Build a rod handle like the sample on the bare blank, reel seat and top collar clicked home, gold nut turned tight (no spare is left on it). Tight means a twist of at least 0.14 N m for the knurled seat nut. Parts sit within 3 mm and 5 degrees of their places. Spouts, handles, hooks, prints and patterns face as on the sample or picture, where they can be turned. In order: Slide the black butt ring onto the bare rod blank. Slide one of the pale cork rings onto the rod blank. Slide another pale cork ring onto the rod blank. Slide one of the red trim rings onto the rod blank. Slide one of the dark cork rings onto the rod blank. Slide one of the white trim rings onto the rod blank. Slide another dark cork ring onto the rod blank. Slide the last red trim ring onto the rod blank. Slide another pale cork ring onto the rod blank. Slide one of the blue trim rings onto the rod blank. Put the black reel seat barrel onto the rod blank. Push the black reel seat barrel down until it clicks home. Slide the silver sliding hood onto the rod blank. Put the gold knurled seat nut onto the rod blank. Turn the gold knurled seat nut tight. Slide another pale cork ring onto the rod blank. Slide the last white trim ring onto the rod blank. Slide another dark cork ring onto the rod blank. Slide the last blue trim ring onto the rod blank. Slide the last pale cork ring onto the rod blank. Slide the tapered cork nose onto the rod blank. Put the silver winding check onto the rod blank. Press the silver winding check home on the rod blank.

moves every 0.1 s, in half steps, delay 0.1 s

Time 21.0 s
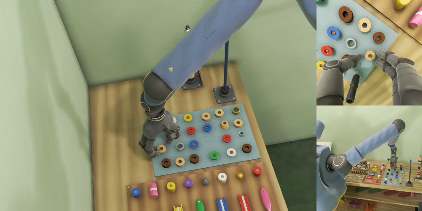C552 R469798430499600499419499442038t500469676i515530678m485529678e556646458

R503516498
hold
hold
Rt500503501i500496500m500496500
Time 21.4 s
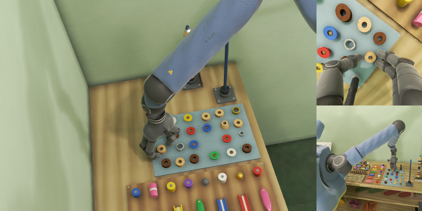C552 R469799429499600499419499442038t500469676i515529678m485529678e555647458

Rt500511500i500489500m500489500
Rt500504499i500496499m500497499
Rt500511497i500492498m500493498
R500506497t500516495i500489497m500490497
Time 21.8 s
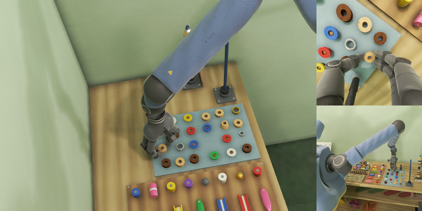C552 R469800430500600500419499442027t500473676i515523678m485523677e555647458

Rt500515496i500489497
hold
Rm500491497
Rm500490497
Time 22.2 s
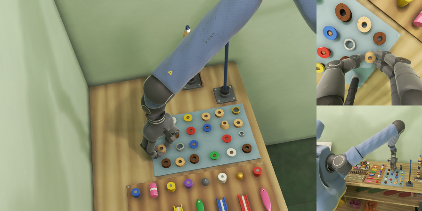C552 R469800429499600499419499442021t500477675i515521677m485521677e555647458

hold
R502502499
R502500499
R502498499500498500500
R502494499
R502490499500496503500
R503486498500496503500
R503482498500494500500
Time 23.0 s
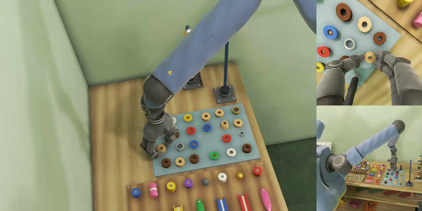C552 R469799429499600499420499440021t500477675i515521677m485521677e555647458

R503480498500494500500
R502474499500492500500
R503470500500488500500
R502460499500484500500
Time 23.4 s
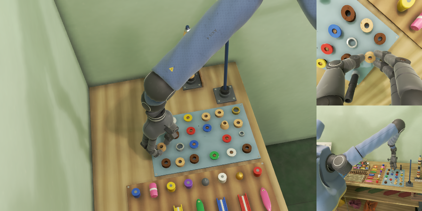C552 R469796430499600499423499437021t500477675i515521677m485521677e557644458

R504452499500482500500
R506438501500476500500
R508428504502470499500e520474500
R511420507502466499500e529480511
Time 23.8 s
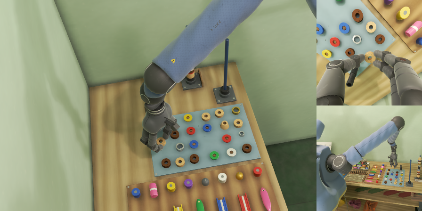C552 R470784430499600499435498424021t500477675i515521677m485521677e562636458

R513418510500464500500
R518418514500462500500e535468506
R522418515502462499500e534480514
R525424519502462499500e534482514
